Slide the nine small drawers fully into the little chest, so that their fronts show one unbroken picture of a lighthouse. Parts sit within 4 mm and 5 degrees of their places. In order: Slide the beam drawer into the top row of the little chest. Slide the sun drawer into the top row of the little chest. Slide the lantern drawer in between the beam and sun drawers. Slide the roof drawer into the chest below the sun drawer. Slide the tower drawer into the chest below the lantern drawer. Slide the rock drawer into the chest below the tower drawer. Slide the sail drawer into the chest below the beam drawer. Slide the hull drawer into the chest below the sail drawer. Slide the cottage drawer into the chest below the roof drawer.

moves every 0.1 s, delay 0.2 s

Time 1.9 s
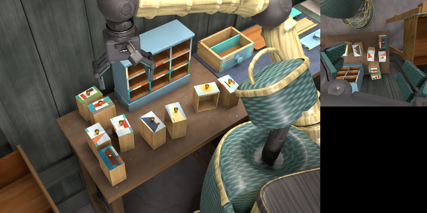C549 R477661410500600500403500476112e578641464

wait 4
Re500497502
hold
R500501500e501494504
Re500493504
Re501492504
Re500493504
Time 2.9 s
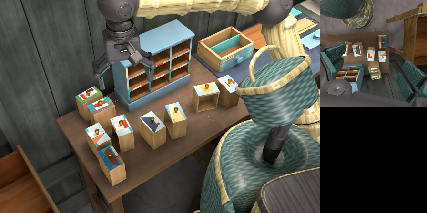C549 R477661410500600500403500476112e578638465

Re500492504
Re500491505
Re500491505
Re500490506
Re500489506
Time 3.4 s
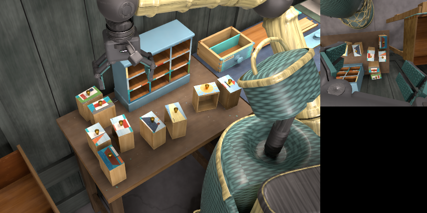C549 R477661410500600500403500476112e578634467

Re500488506
Re500488506
Re500487506
Re499486506
Re499486507
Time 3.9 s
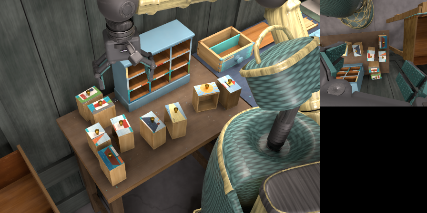C549 R477661410500600500403500476112e578627471

Re499486507
Re499485506
Re499485506
Re498485506
Re498485506
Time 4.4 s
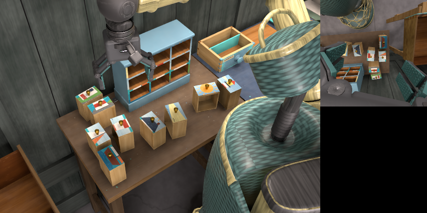C549 R477661410500600500403500476112e578619474

R499500500e498485506
Re498485506
Re498485506
Re498485505
Re498485505
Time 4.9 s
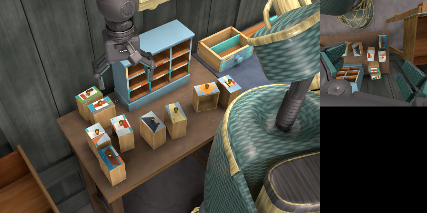C549 R477661410500600500403500476112e576611477

R500500500e497485505
Re497485505
Re497485505
Re497485505
Re497485504
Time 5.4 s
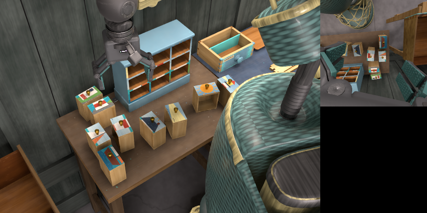C549 R477661410500600500403500476112e575605479

Re497485504
Re497485504
Re496485504
Re496485504
Re496485503
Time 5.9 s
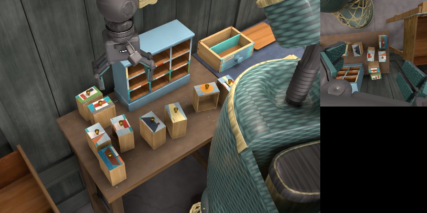C549 R477661410500600500403500476112e573595482

Re496485503
Re496485503
Re495485503
Re495485503
Re495485502
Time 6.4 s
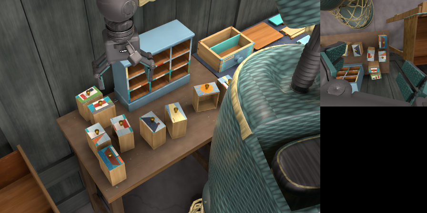C549 R477661410500600500403500476112e571587484

Re495486502
R500499500e495486502
Re495485502
Re495486502
Re496489501
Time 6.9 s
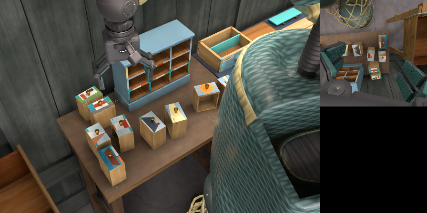C549 R477661410500600500403500476112e568579485

Re497490501
Re497491501
R500499500e497491501
Re497492501
Re497493501
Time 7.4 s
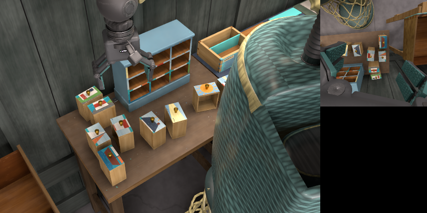C549 R477661410500600500403500476112e566574485

Re497494500
Re498494500
hold
R500499500e499496500
Re499496500
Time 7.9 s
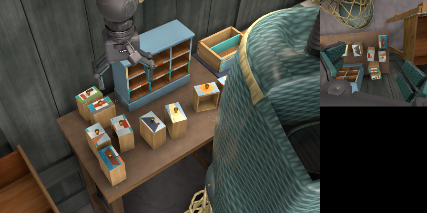C549 R477661410500600500403500476112e564570486

hold
hold
hold
hold
R503505504500504500460
R508514509500509501460
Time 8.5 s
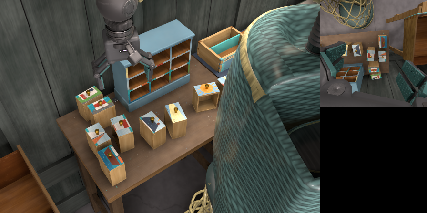C549 R477661410500600500403500476112e564569486

R514526517500515501460
R519536525501521501460
R522542529500525501460
R523543529500526501473e513494506
R524544529500527501500e510494503
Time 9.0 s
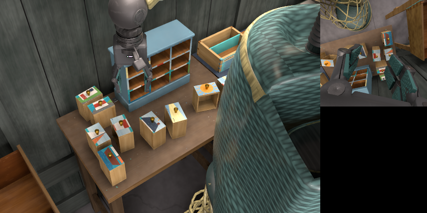C549 R483672417499600501400499498061e568569488

R524544529500527500500e508496502
R524545530500526500500
R523544530500526500500
R524544529500527500500
R524545529500527500500
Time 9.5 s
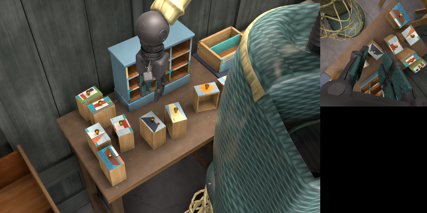C549 R497699435498600501414498551034e574568492

R524544529500527500500e494504500
R523543529500526499500e492506500
R521539527500524499500e491508500
R518533522500520500500e498515510
R513523515500515500500e506520519
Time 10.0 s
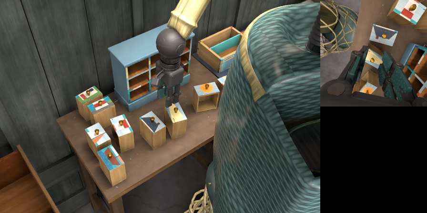C549 R509723451500600500449500586033e571572493

R509514510500509500500e506516515
R504506505500504500500
hold
hold
hold
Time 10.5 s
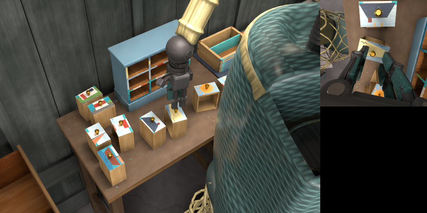C549 R515733457500600499467500594034e573578499

R501512501
R502523501501499499500e492523509
R501526500e497532517
R500523500e496526513
R500516500
